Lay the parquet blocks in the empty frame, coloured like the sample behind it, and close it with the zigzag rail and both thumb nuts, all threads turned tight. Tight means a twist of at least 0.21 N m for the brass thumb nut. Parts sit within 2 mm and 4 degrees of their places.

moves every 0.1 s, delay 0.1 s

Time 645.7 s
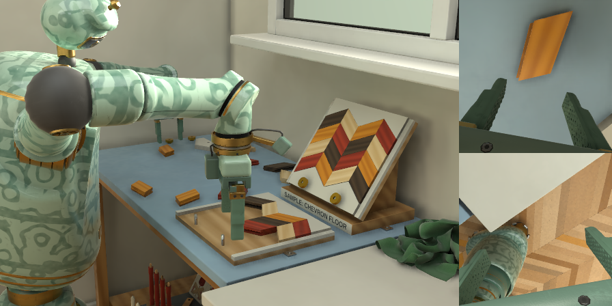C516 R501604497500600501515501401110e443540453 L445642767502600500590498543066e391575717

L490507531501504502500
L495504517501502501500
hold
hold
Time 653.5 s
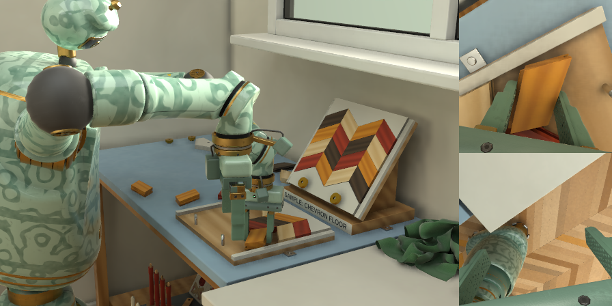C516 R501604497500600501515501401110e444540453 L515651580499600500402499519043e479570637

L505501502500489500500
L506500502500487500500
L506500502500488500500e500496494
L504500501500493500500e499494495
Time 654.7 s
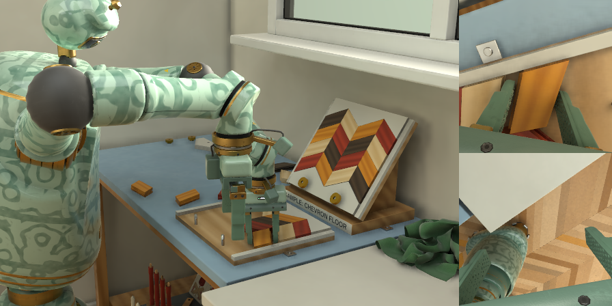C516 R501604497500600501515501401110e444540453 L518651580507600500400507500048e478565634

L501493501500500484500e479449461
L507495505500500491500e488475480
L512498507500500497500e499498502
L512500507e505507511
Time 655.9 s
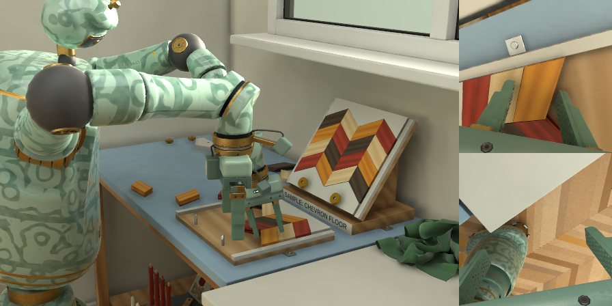C516 R501604497500600501515501401110e444539453 L521646583525597501403525500048e473546625

L497475500
L499483500
hold
hold
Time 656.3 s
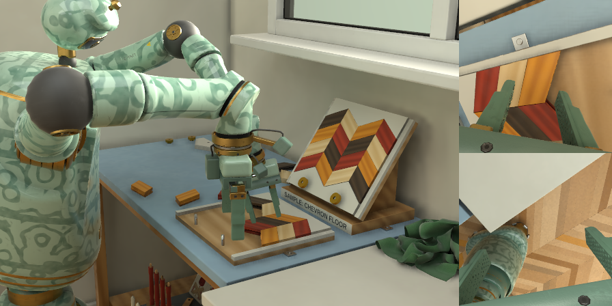C516 R501604497500600501515501401110e444540453 L520637583525597501403525500048e470538626

hold
hold
B498504497
B496512491
L499499501 B493521485
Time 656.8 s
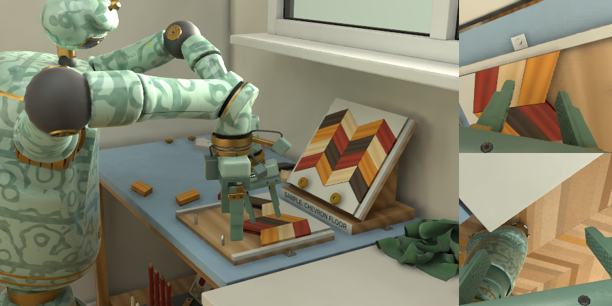C516 R500604497500600501514501401110e443540454 L520638583525597501403525501048e470539626

B490529479
B488536474
B486543469
B485548465
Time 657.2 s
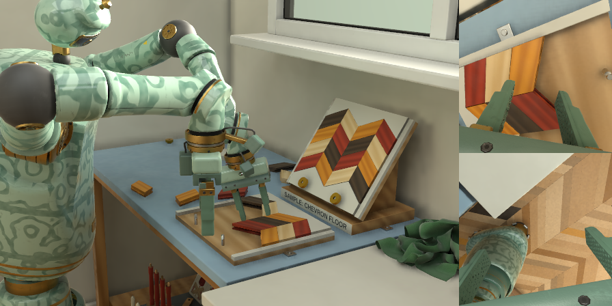C516 R487604503500600501507501400110e430540462 L513638586525597499404525508048e467539632

B484552462
B483555460
B482557459
B482557459
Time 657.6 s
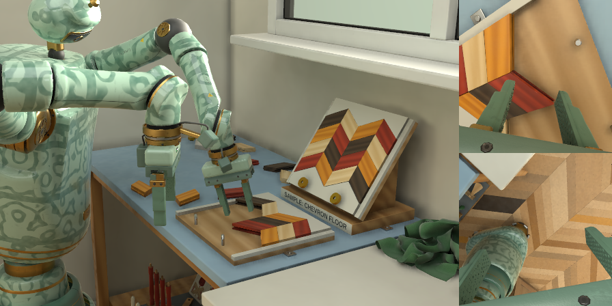C516 R468604514500600501495501400110e406540479 L504638594525597496405525519048e464539644

B482556460
B483553461
B484549464
B485544468
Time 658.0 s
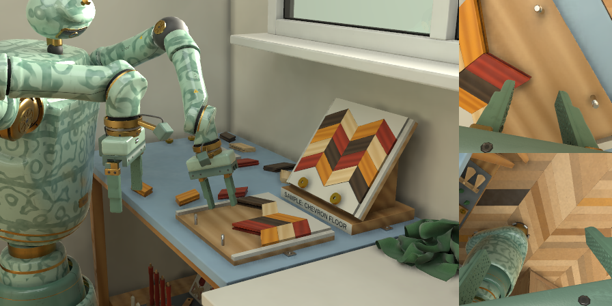C516 R449603527500600501483501401110e383540501 L494637602524597493408525531048e461539658

B487539472
B490532477
B492524483
B495515488
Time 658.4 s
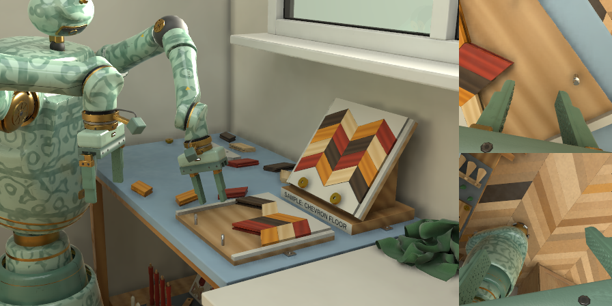C516 R438603538500600500475500403110e369540518 L489637609524597491411525538048e460539667

B498507494
hold
hold
hold
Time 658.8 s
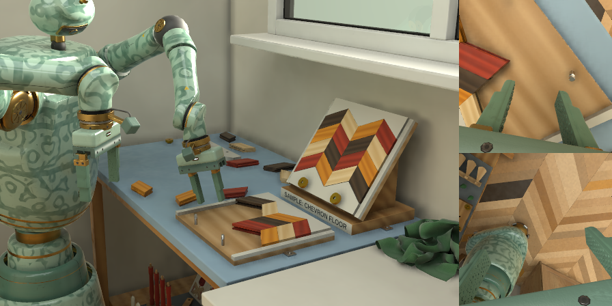C516 R436604539500600501474501404110e365540522 L488638609523597490412525539048e460539669

hold
L503500517500514501504
L506501534501529501500
L507502541501534501500
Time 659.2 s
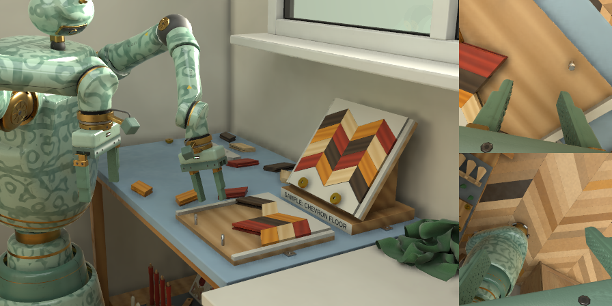C516 R436604539500600501474501404110e366540522 L489638614521597488418524552052e462538673

L506502541502534502500e528513558
Re500500500 L505502540503534502500e527525564
L506502542502534501500e521528563
L507502542502533500500e512524554
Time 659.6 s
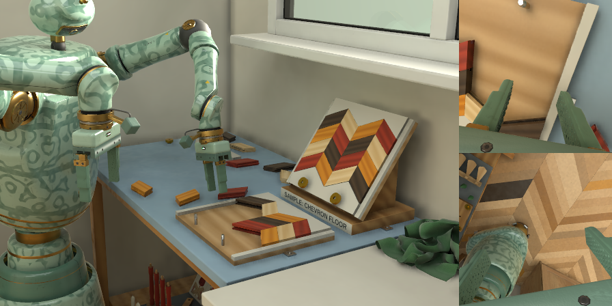C516 R436604539500600501474501404110e365540522 L491639632510598482455521587052e474544699

L506502542503533500500e505518547
L506502541503533500500
L506502541503534501500
L507502542503534500500
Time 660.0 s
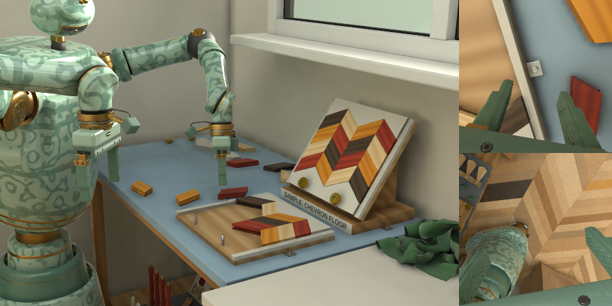C516 R436604539500600501474501404110e365540522 L494640651500598482504518598052e477552721

L506502542503534499500
L506502542503534499500
L506502542503533499500
L507502542503533498500
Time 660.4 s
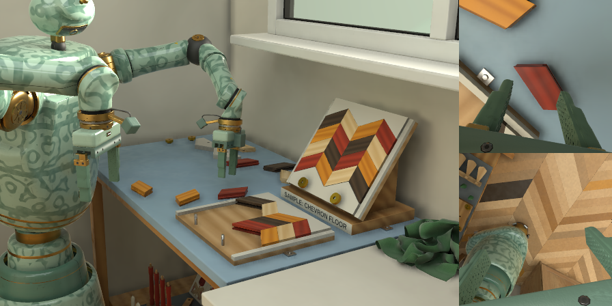C516 R436604539500600501474501404110e365540522 L496641669493599487552515584052e474559737

L507501542502534498500
L508500542502534498500
L508500542502534498500e488504522
L507500542502534498500
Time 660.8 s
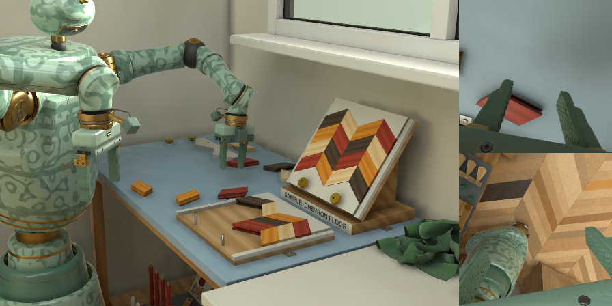C516 R436604539500600501474501404110e366540522 L500641688491599494588511547052e469563749

L507499542502534497500
L508500542501533497500
L508500542501533497500
L508500541501534497500
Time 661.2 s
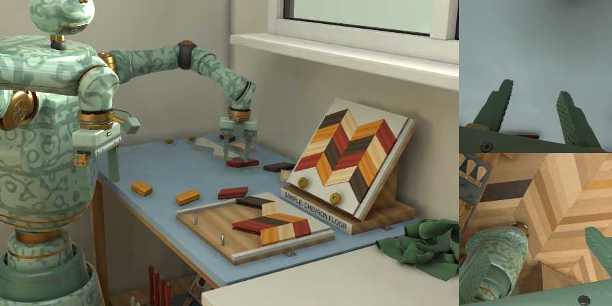C516 R436604539500600501474501404110e366540522 L503641709493600500599507491052e460567761

L508500541500534498500
L508500542500534498500
L508501541499534497500
L508503540499534498500
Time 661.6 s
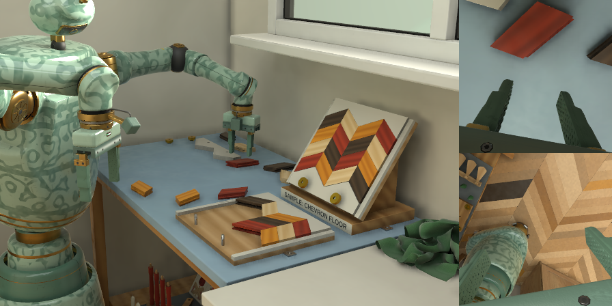C516 R436604539500600501474501404110e366540522 L506641725496600501585504448052e454569768

L508505539499533498500
L506507533499531498500
L505506525499526498500
L503503514500516499500
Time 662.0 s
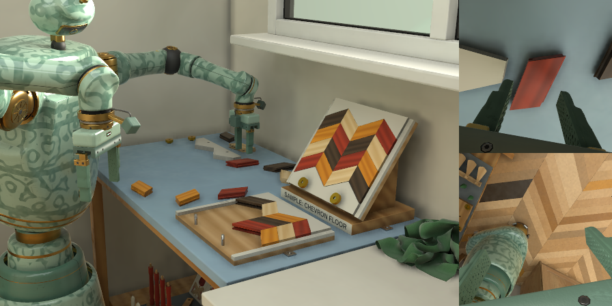C516 R436604539500600501474501404110e366540522 L509644741499600500551500414052e448572773

hold
hold
hold
hold
hold
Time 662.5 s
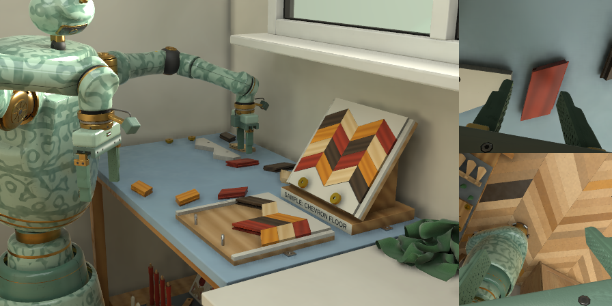C516 R436604539500600501474501404110e366540522 L510644743500600500543500410052e447573774

L499500499
hold
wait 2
L498507492500501500514e503498498
L497514485
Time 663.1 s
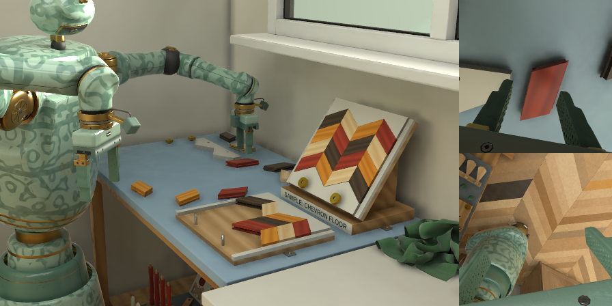C516 R436604539500600501474501404110e366540522 L510645743500600500543500410052e447573774

L497514489
L497511496
L497512499
L498513499
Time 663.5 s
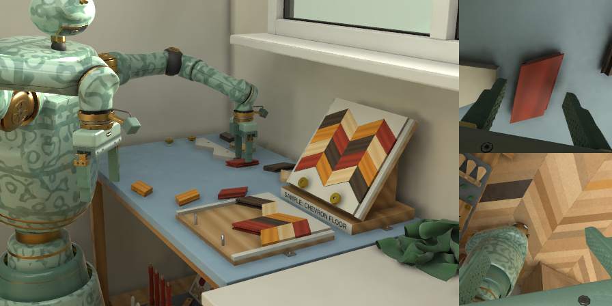C516 R436604539500600501474501404110e366540522 L509650738500600500543500409066e449573773

L499509500
L499504500
hold
hold
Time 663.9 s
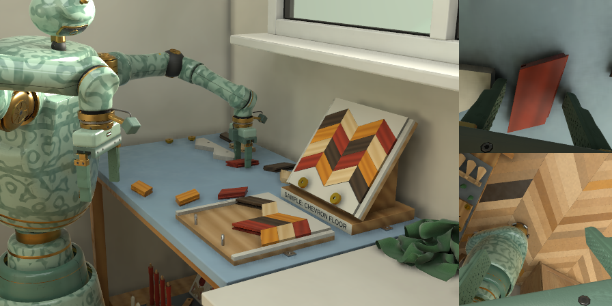C516 R436604539500600501474501404110e366540522 L508655738500600500543500409066e449574772

L500499500500500499464
hold
L500500500500500500500
L500500500
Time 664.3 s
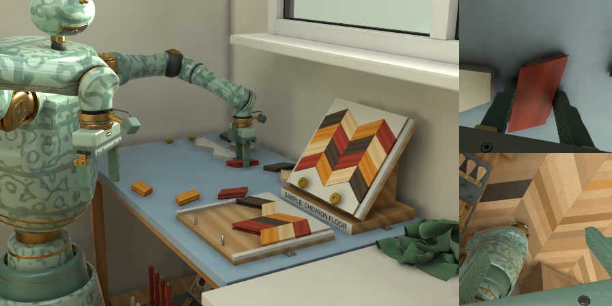C516 R436604539500600501474501404110e366540522 L508655738500600500542500409043e449574772

hold
hold
L499487501
L499473498500499500500
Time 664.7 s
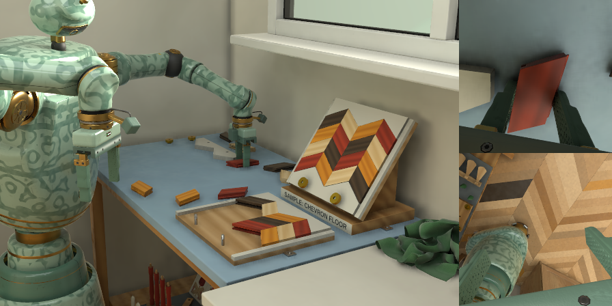C516 R436604539500600501474501404110e366540522 L508654738500600500542500409043e449574772

L499468483500494500500
L500471467500489500500
L500481456500487501500
L500492451500487501500e524491478
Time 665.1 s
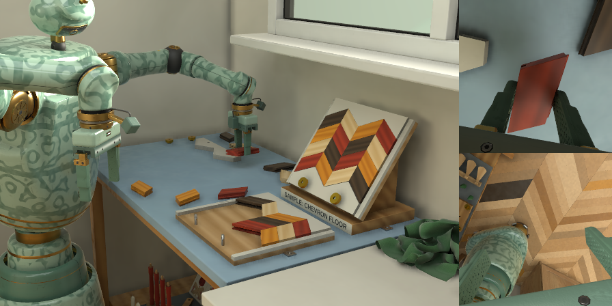C516 R436604539500600501474501404110e366540522 L508642728501600500553500415043e450571771

L500498450500486500500e525491475
L500499450499486500500
L500500449499487500500
L500500449500486500500
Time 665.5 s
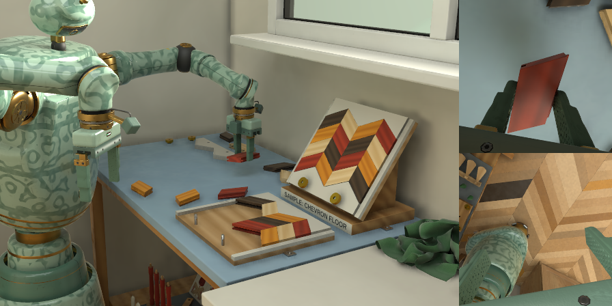C516 R436604539500600500474501404110e366540522 L509641706500600500569500428043e461568761

L499499450500486500500
L499499450499486500500
L500499450499486500500e518494461
L500499450499487500500e516494459
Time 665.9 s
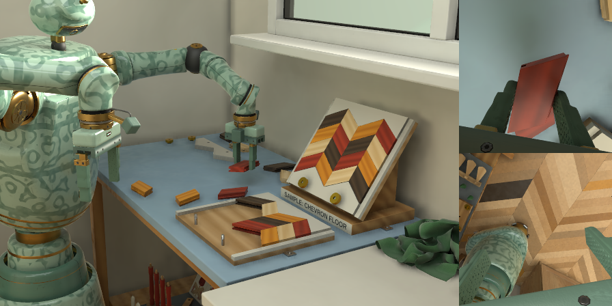C516 R436604539500600500474501404110e366540522 L509641684500600501583501445043e471567745

L500499450500487500500e513495458
L500499450500486500500e511497456
L499499450499486500500e508498455
L499499451499487499500
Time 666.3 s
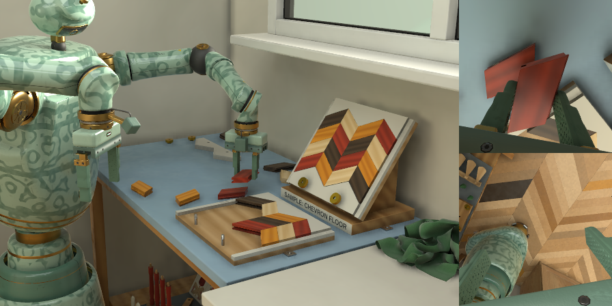C516 R436604539500600500474501404110e366540522 L510641661499600501593501463043e478564725

L499499451500487499500
L500500450500486500500
L500503450499486500500
L500506453499487500500
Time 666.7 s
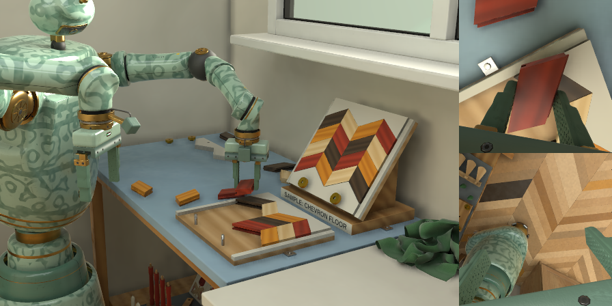C516 R436604539500600501474501404110e366540522 L510641639499600501599501484043e479565704

L500508461499488500500
L500508470499490500500
L500505484500494499500
L500501496500498499500
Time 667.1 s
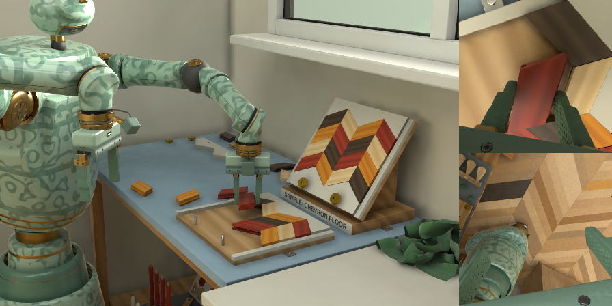C516 R436604539500600501474501404110e366540522 L510644623499600500600501501043e475571685

L500499501
hold
hold
hold
hold
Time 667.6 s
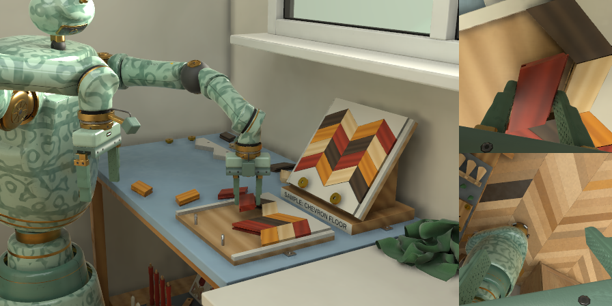C516 R436604539500600501474501404110e366540522 L510644623500600500600500501043e475571683

L500499502
hold
hold
hold
L500510494500501500500
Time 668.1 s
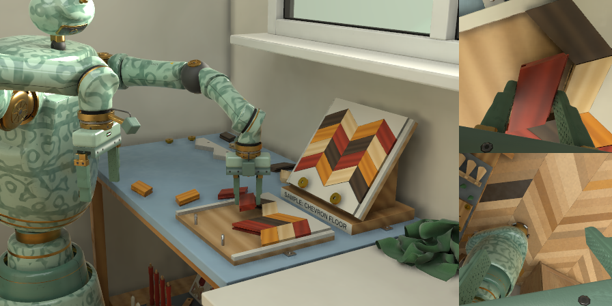C516 R436604539500600501474501404110e366540522 L510644623500600500600500501043e475571684

L500519489
L500517492500501499500
L501510498
L501505501
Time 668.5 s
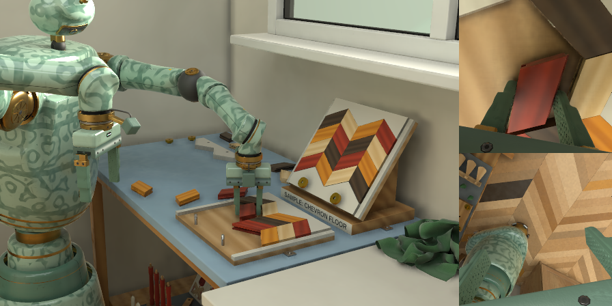C516 R436604539500600501474501404110e366540522 L511651620500600500600500500043e473576679

L501502500500500500510
L500500500500500500505
L500499500500500499500
L501495500500500493500e504486506
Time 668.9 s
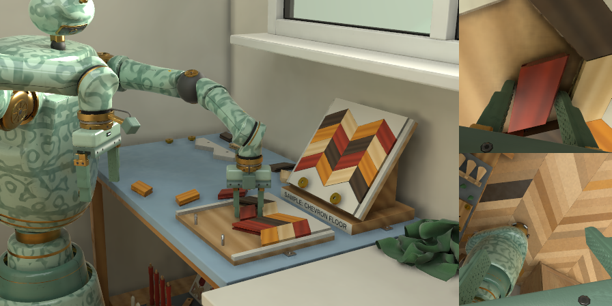C516 R436604539500600501474501404110e366540522 L511652620500600501600500500048e473577679

L500492499500500486500
L499491500500500483500
L500492500500500484500
L506495501500500491500
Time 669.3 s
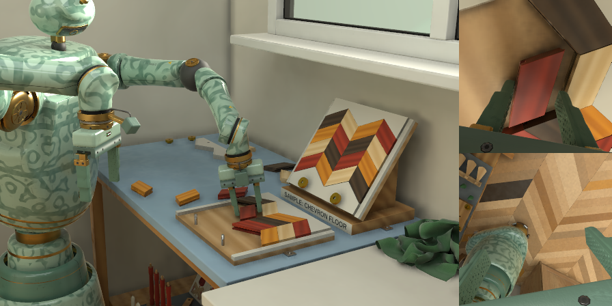C516 R436604539500600501474501404110e366540522 L511649620523597501597477500048e475567682

L511498500
L512500500
L509500501
L504499501
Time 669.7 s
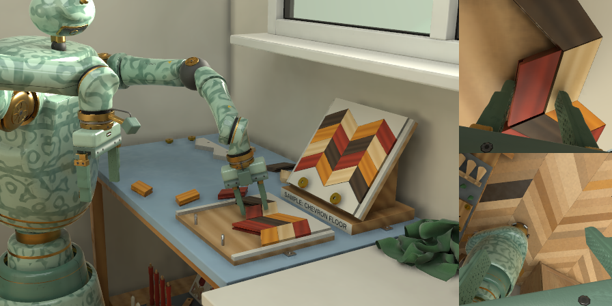C516 R436604539500600501474501404110e366540522 L515648620525597501597475499048e475568682

L502499501
hold
hold
L495491500
L491482500
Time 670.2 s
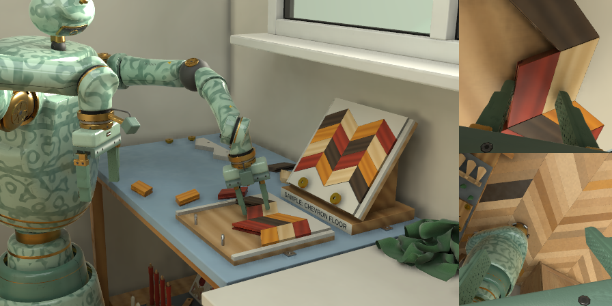C516 R436604539500600501474501404110e366540522 L516648620525597501597475499048e475569682

L492475500
L494474502500501500518
L485486515500506502500e504480520
L473499529500512505500
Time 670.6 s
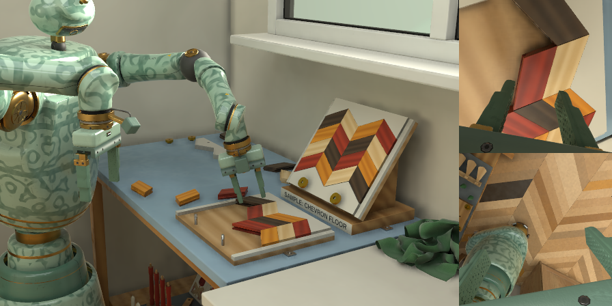C516 R436604539500600501474501404110e366540522 L513639620525597500597475499049e475562685

L466505536501515506500
L465506536501515506500
L465506536501515506500
L465505537502515506500
